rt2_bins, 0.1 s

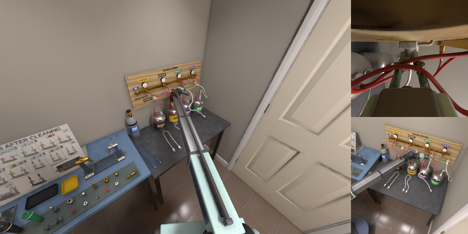R 1215 -12 317, 81 -55 -19, 11 -16 98, 15. Head -4 38. Camera 41 165 865, 78 -5 -62, -6 -100 0

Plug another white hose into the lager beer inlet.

0 128 128 128 128 128 128 159 128 128
